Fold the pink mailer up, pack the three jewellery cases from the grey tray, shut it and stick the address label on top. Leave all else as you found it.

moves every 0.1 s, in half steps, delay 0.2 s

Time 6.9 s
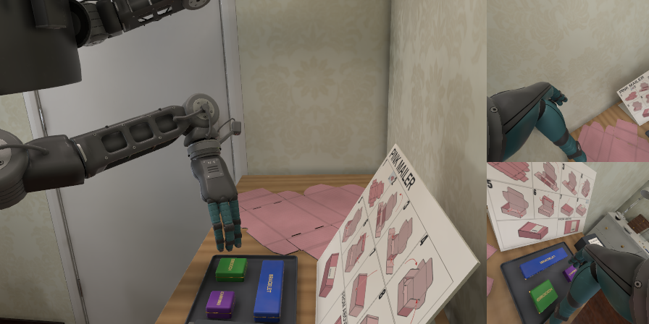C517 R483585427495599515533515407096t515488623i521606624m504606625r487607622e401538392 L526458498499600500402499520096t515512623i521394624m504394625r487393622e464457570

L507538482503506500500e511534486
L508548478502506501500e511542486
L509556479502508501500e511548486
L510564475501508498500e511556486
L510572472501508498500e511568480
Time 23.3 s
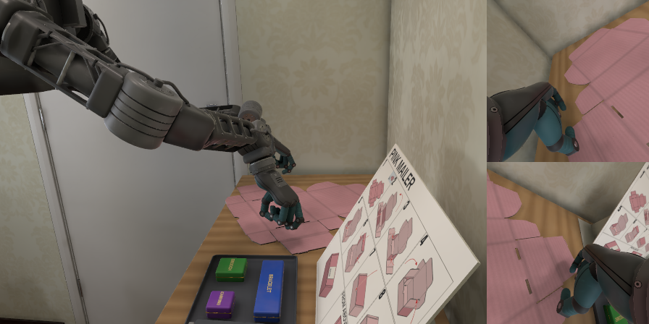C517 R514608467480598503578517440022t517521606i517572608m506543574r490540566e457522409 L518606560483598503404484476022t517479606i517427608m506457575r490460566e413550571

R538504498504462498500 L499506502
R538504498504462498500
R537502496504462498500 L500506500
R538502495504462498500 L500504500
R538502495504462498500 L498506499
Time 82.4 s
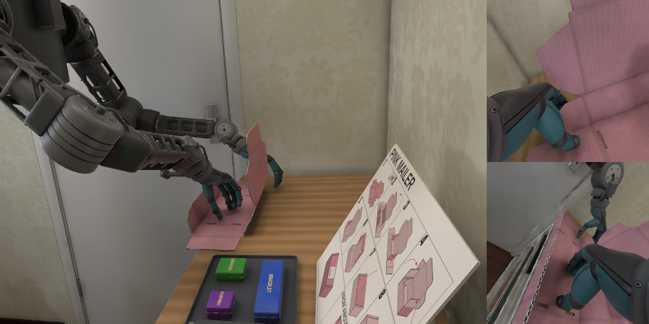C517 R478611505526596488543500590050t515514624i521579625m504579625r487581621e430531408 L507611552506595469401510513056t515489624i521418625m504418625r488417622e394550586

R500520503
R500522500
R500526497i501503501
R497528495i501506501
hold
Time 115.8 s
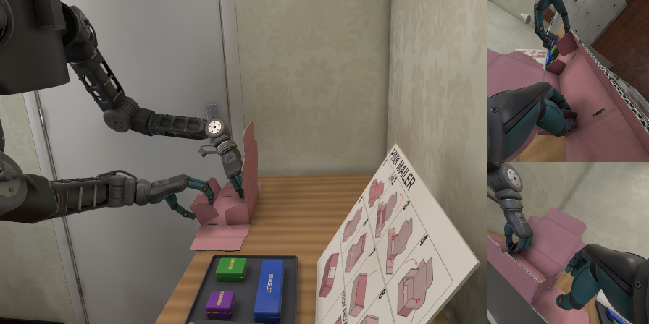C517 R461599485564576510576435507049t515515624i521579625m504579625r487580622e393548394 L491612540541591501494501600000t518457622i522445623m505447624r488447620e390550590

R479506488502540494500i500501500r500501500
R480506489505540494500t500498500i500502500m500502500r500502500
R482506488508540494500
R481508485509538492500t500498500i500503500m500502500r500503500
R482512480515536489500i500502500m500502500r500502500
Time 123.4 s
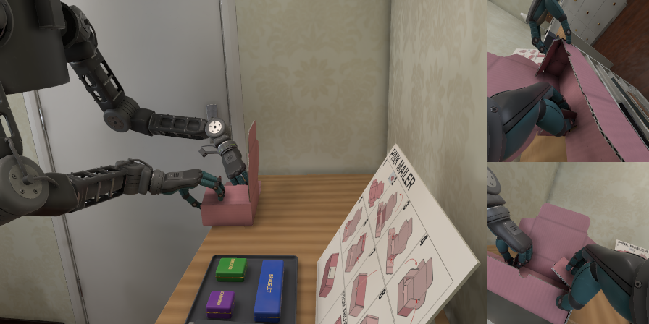C517 R468599499551583522586449496054t515514624i521584626m504583625r487580622e398551405 L492612540541591501494501600000t518457622i522445623m505447624r488447620e390550590

R503510503462498518500
R502510501462496518500
R500512500462496515500
R500512500464496515500t499501500
R498510499475498511500
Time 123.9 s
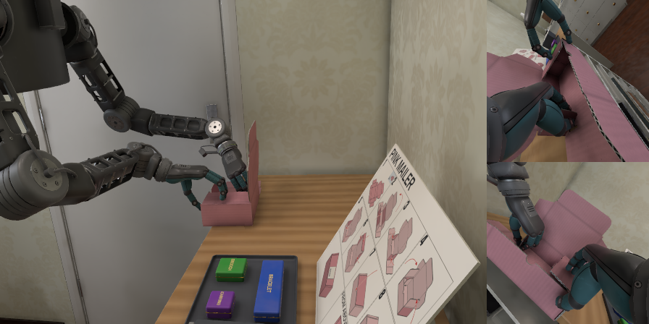C517 R468601500539592495592462513056t515514624i521585625m504584625r487581622e404551412 L492612540541591502494501600000t518457622i522445623m505447624r488447620e390550590

hold
Rt499502500m501499501
R498508496497500503500i501499500
Ri501498500
hold
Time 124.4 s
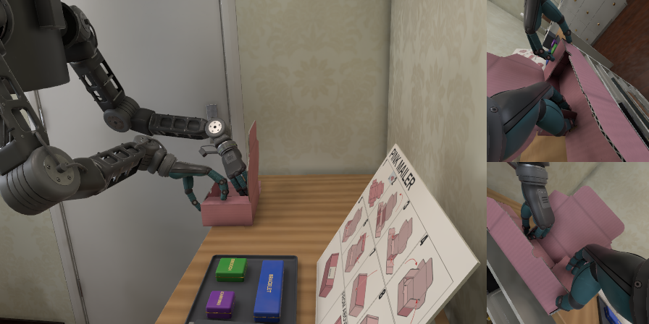C517 R468601500535592484593468519056t515514625i521585625m504584625r487581622e405551415 L492612540541591502494501600000t518457622i522445623m505447624r488447620e390550590

R497508495497500503500t499499500i500502500m501502501r500503500
R494508492496492505500t499499499
R490508490494484508500t498496500i499506500m501505501r500505500
R490508487492476509500t499496500i499504500m501505501e515484466
R490510487490472510500t500494500i500504500m501506500r500505500
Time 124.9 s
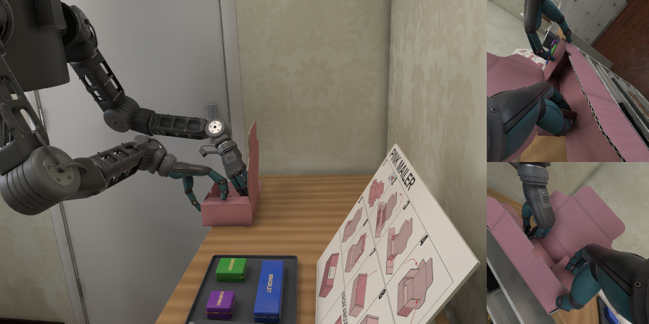C517 R468601499535592484592469523058t515513624i522587625m504586625r487584622e406550413 L492612540541591501494501600000t518457622i522445623m505447624r488447620e390550590

R491510485491466508500t501495500r500504500
R493508484492462506500t501495500m501503500
R496508483493460505500
R497508485496460505500t501499500i500495500m500497500
R500508487497460503500t501507500m500498500e523462454
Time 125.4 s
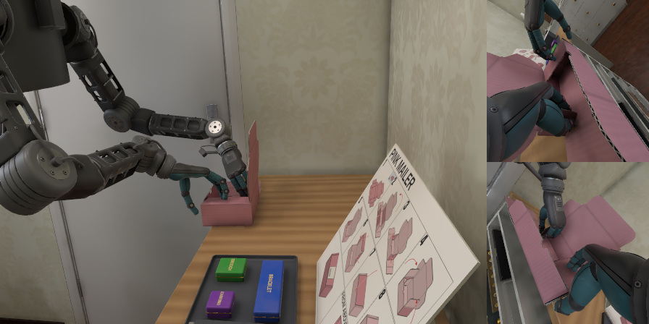C517 R467602497535593487583475550073t515506624i521594625m504593625r487589622e409544401 L492612540541591501494501600000t518457622i522445623m505447624r488447620e390550590

R500508487497458503500t501518499i500490501m500495500r500498500
R503506490497458503500t502529497i500484501m500491500
R502508491497460503500t502530494i500480500m500489499r500495500
R502508494499460502500t501518496i500481499m500489499
R504508495499460502500t499483501i501497499m500496500r500494500
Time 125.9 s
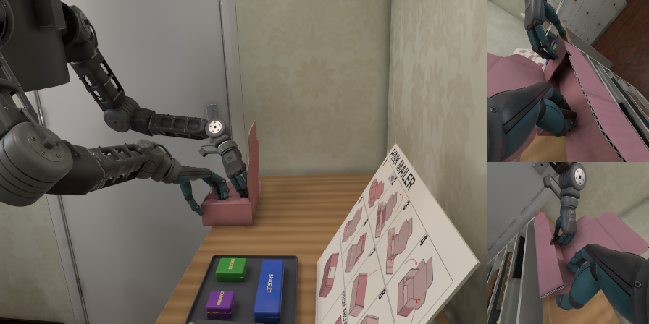C517 R468602495536593499561477576046t516526623i520586626m504587625r487588622e415535391 L492612540541591501494501600000t518457622i522445623m505447624r488447620e390550590

R507504501502462501500t499477502
R506506502502466501500i501501500m500499501r500495500
R503506500502468501500t500495501
R503504500502470501500t500504500
R503504500500480500500t500506500i501497500
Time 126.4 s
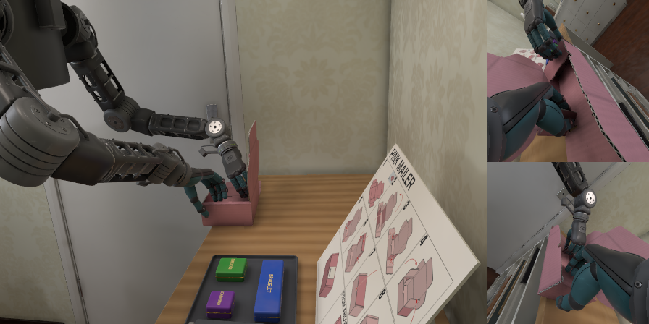C517 R469603496534593512534476591056t515509624i521580625m504579625r487580622e423526388 L492612540541591502494501600000t518457622i522445623m505447624r488447620e390550590

R500502500499492502500
R496502499499498502500
R497502497t500501500i500497500
R497504497
R498504499t500503500i500499500m500497500r500497500
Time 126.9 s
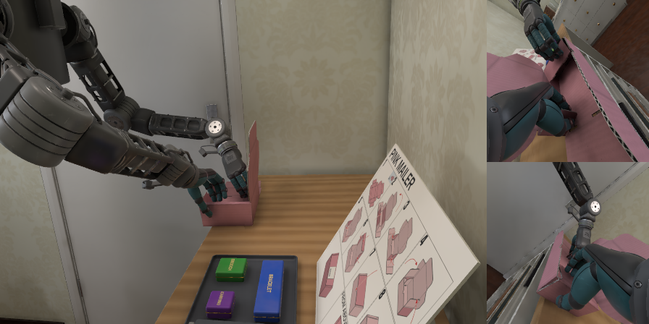C517 R470602496532593517523475594049t515515624i522579625m504578625r487579622e426521388 L492612540541591502494501600000t518457622i522445623m505447624r488447620e390550590

R501506508493494502500t500507500i499495500m500498500r500494500
R503510515486486504500
R506516515481484510500t500507499i500495499m500498499r500495500
R503524505479488516500t500507499i500496500m500497500r500496500
R502530501479490519500t501508499i501498500
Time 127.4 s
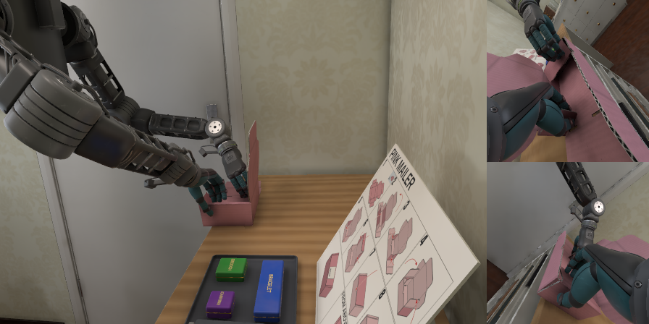C517 R470604498530595513518481597043t515518625i520576625m504576625r487574622e435515394 L492612540541591502494501600000t518457622i522445623m505447624r488447620e390550590

R498534499481490520500t501509499i500498500m500498500
R497534497485490519500t502511499i500496500m500497500r500498500
R499528494489494514500t501511498i500495499
R499518492492496509500t501511498i500494499m500497499r500498500
Rt501511498i500493499m500496499r500497500
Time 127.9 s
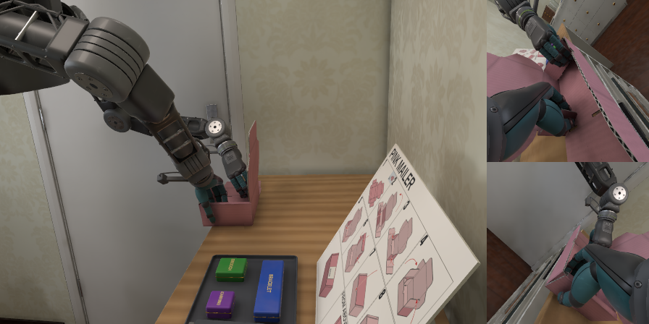C517 R471611497514599499510499599033t515524624i521572625m504572625r487569622e449499412 L492612540541591502494501600000t518457622i522445623m505447624r488447620e390550590

R497504495502500501500t500510498i500493499
Rt500510498i500493499m500497500r500498500
R497504495503500500500t500512497i500493499m500497500r500498500
R498502496503500500500t501511497i500492498m500496499r500498500
R497502495504500501500t501513496i500492498m500496499r500498500
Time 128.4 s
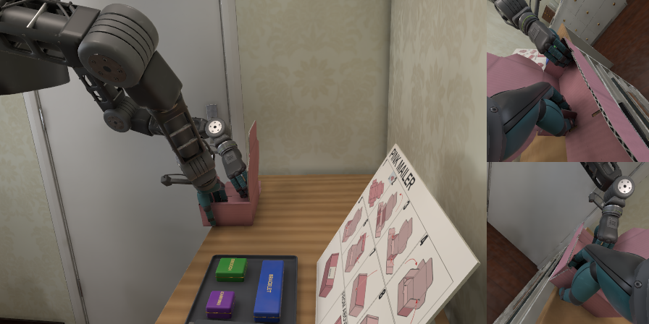C517 R471612495512599499510500599023t516529623i521567624m504568624r487566622e449498413 L492612540541591502494501600000t518457622i522445623m505447624r488447620e390550590

R497502495t501513497i500491498m500496499r500497500
R497502495503500500500t501513497
R497500495503500500500t501513496i499492498m500497500
R497502497503500500500t501514495i499490497m500496499r500498500
Rt501515495i499488497m500494499r500497500
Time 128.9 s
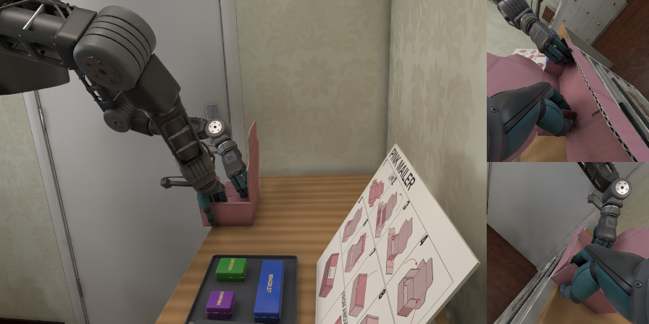C517 R471612494512599502510497599013t516536622i521563624m504564624r487563622e448499410 L492612540541591502494501600000t518457622i522445623m505447624r488447620e390550590

Ri500488496m500494498
Rt502517494i500487496m500494498r501495498
Rt502519493i500488496m500494498r501495498
Rt502519492i499488496
R497500503t502520492m500496499
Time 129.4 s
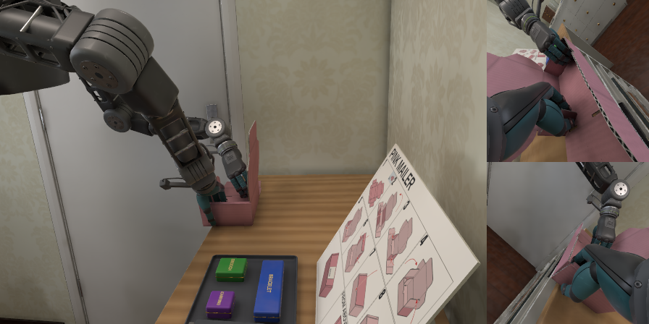C517 R471613493512599502510497599006t516538622i521559624m504559623r488559621e448500409 L492612540541591502494501600000t518457622i522445623m505447624r488447620e390550590

Rt502521491i499489496m500495499
Rt503522490i500488495m500494498
Rt503524489i500487495m500493497r500498499
R497500500t503525489i499486495r500497499
Rt503526488i499485494m501492497
Rt503527487i499484494
Rt504528486i500483493m501491496
R498500499
Rt504530485i499482492m500490495r500496499
hold
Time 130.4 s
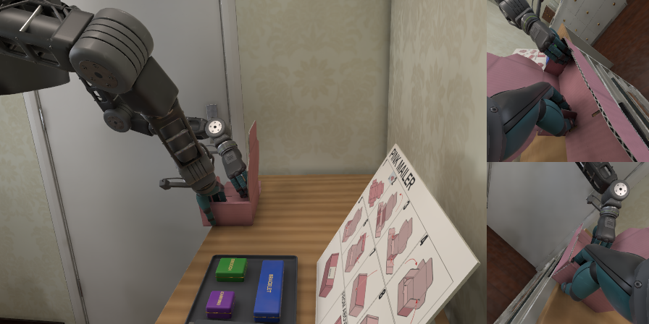C517 R471612493512599502510496599003t516539622i522557624m505557624r488558621e448499409 L492612540541591502494501600000t518457622i522445623m505447624r488447620e390550590

R496502499
R496502499t502529486i495483492r501496498
Rt501515495i497492497m500496498r500498499
Rt500499500i501500500m500501500r500501500
Rt501498500i503502500m500502500r500503500
